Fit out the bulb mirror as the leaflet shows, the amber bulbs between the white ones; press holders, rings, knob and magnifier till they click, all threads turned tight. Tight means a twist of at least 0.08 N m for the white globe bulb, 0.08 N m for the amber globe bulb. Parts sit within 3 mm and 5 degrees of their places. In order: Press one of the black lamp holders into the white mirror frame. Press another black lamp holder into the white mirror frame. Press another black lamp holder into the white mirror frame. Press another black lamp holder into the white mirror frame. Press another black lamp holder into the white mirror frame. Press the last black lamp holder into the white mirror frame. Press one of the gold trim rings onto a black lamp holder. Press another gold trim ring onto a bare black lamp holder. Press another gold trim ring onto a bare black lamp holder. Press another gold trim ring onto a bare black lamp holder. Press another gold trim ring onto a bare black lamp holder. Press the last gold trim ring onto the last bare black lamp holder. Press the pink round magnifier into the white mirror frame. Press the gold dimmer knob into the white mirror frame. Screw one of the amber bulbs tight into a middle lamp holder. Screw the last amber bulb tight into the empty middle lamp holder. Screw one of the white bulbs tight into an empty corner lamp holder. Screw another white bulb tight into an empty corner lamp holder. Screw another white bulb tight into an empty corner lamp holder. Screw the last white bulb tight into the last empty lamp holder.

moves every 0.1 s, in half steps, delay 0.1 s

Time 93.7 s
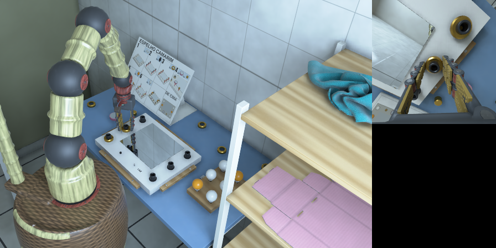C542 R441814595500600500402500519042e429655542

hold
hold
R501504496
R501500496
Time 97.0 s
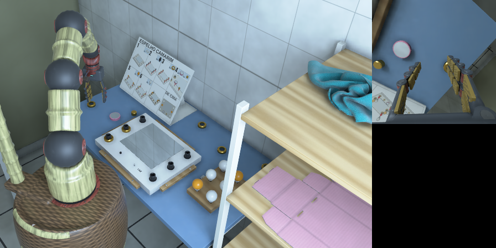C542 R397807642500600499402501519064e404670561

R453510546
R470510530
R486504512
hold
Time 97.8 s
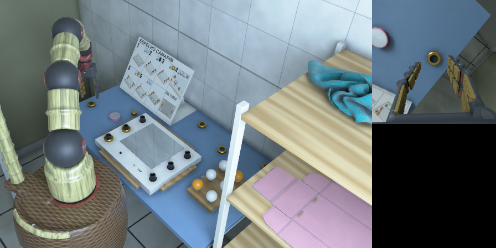C542 R390810649500600500402500519064e400677565

R503546497
R501542499
R501536496
R500522497
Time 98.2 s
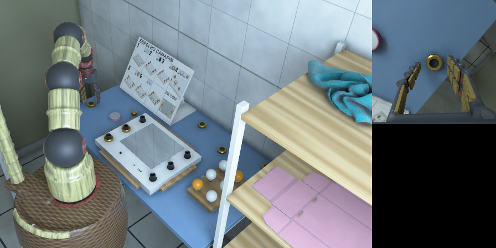C542 R390820650500600499402500519064e400683568

R501510496
hold
hold
R500494497503500500469
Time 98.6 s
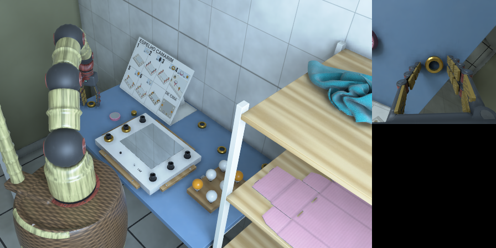C542 R390823649500600500402500519064e400685569

hold
R500496497500500500500
R503496497
hold
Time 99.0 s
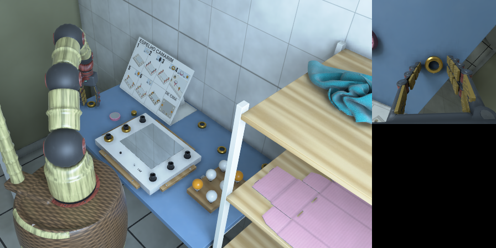C542 R390822649500600500402500519061e399685568

hold
hold
R500496497
hold
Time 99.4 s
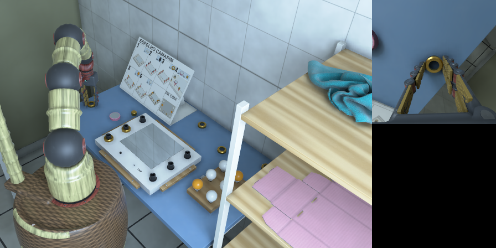C542 R390822649500600500402500519042e400685568

hold
R503494497
R508480494
R519464488
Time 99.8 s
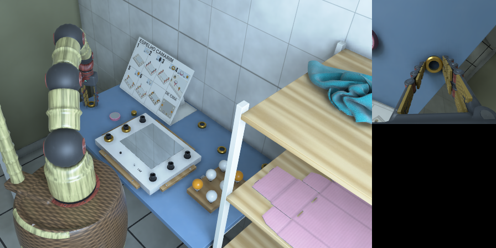C542 R390822649500600500402500519042e400685568

R543454474
R569456460
R586462454
R590468452
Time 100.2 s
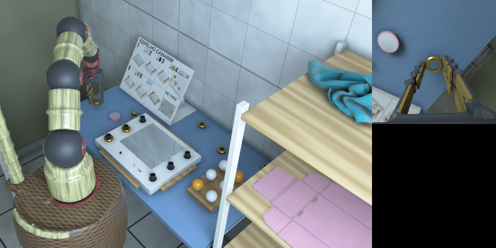C542 R403813642500600501402499519042e407673562

R590472452
R590474449
R591476450
R592476449
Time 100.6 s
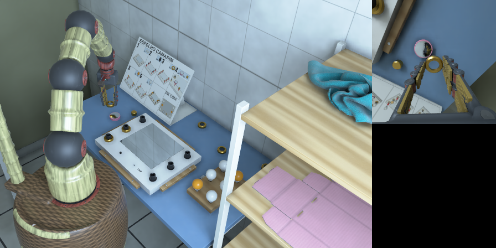C542 R420808633499600501402499519042e415666557

R592478449
R591480450
R592484449
R592488449
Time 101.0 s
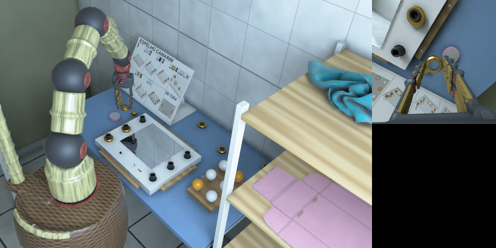C542 R440805622499600501402499519042e426659551

R588492453
R577498460
R554508471
R529516480
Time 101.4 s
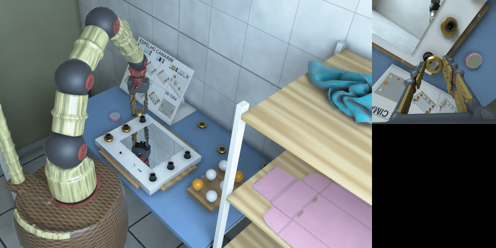C542 R457804613499600501402499519042e435657545

R511512491
hold
hold
hold
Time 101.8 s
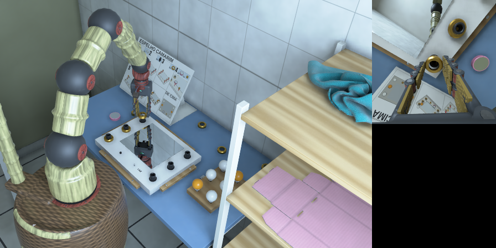C542 R459806612500600500402500519042e437658546

R501500499
R500502500
R500504500
R501506499
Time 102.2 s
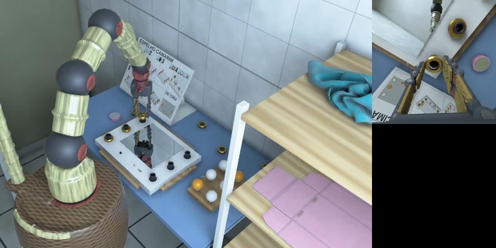C542 R459807612500600500402500519042e438658546

R500506497
R500504497
R500504497
R501504496
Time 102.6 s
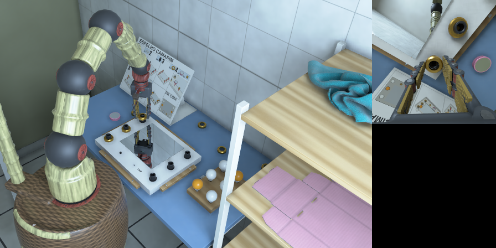C542 R459809612500600500402500519042e438660547

hold
hold
R501496499
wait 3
R500504497
R500512497
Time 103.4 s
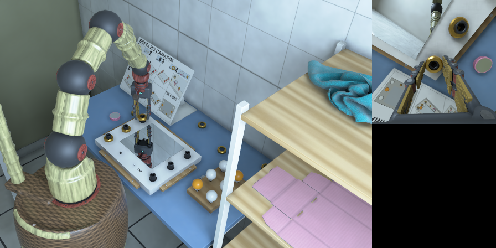C542 R459810612500600500402500519042e438660547

R500516497
R501514499
R501512499
R503510497
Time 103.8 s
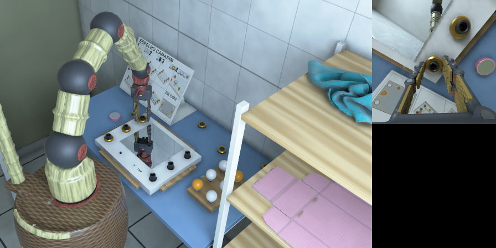C542 R459814612500600500402500519042e438662549

R501510496
R501514496
hold
hold
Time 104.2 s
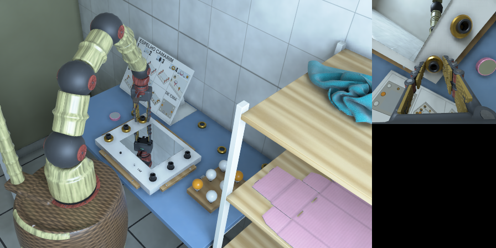C542 R459814612500600501402500519042e439663549

R500506497500500500500
R500500497
hold
R501498496
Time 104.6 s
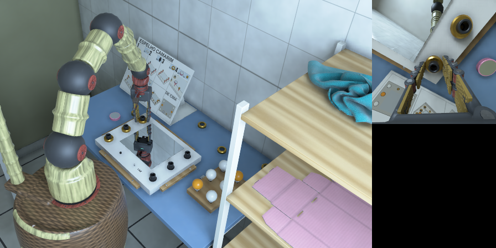C542 R459815612501600500402501519042e438663549

hold
hold
R501498496501500501512
Re503504514
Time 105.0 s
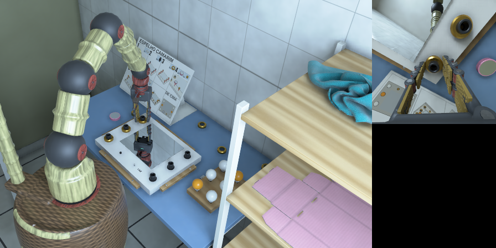C542 R459814612500600500402500519042e438663549

hold
hold
hold
R500498497
